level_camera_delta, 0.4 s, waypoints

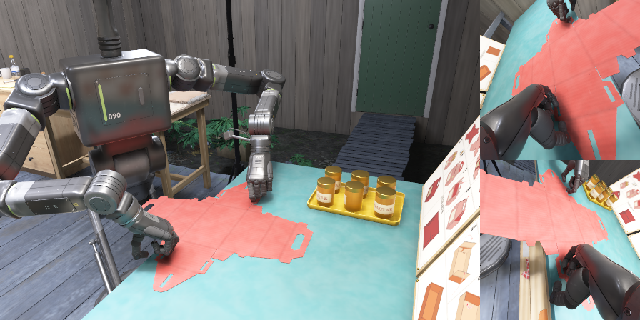R -232 549 698, -12 99 -6, 89 14 44, 18, tips 17 24 106, 17 70 108, 6 44 75, -10 40 66, -21 39 60. L 21 551 974, 2 99 14, 15 -14 98, 18, tips 17 -24 106, 17 -70 108, 6 -43 74, -10 -40 66, -21 -39 60. Base. Camera 554, -2 40 92, 100 5 0

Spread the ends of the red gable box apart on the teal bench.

R499513501500500500501t500500500i500500499m500500500r500500499l500500500 L499512501500500500501t500500500i500500499m500500500r500500499l500500500 B500500500
